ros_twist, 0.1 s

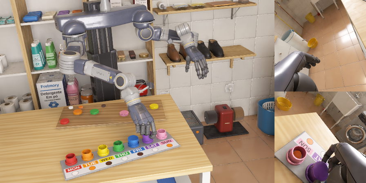R 734 -161 29, 0 0 -100, 100 6 0, 25, tips 17 19 107, 17 73 108, 6 45 63, -10 42 56, -22 42 51. L 463 279 112, 0 0 -100, -100 1 0, 96, tips 15 12 123, 21 -106 124, 4 -106 125, -13 -107 122, -28 -104 102. Base. Camera 1666 -649 691, -82 41 -40, 47 88 -7

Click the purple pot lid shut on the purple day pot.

right_twist: {linear: {x: 0.000, y: -0.002, z: 0.015}, angular: {x: 0.00, y: 0.00, z: 0.00}}
right_gripper: {position: 0.030}
right_thumb: {thumb_x: 0.000, thumb_y: 0.000, thumb_z: 0.000}
right_index: {index_x: 0.000, index_y: 0.012, index_z: 0.000}
right_middle: {middle_x: 0.000, middle_y: 0.000, middle_z: 0.000}
right_ring: {ring_x: 0.000, ring_y: 0.000, ring_z: 0.000}
right_little: {little_x: 0.000, little_y: 0.000, little_z: 0.000}
left_twist: {linear: {x: 0.000, y: 0.000, z: 0.000}, angular: {x: 0.00, y: 0.00, z: 0.00}}
left_gripper: {position: 0.096}
left_thumb: {thumb_x: 0.000, thumb_y: 0.000, thumb_z: 0.000}
left_index: {index_x: 0.000, index_y: 0.000, index_z: 0.000}
left_middle: {middle_x: 0.000, middle_y: 0.000, middle_z: 0.000}
left_ring: {ring_x: 0.000, ring_y: 0.000, ring_z: 0.000}
left_little: {little_x: 0.000, little_y: 0.000, little_z: 0.000}
cmd_vel: {linear: {x: 0.000, y: 0.000}, angular: {z: 0.00}}
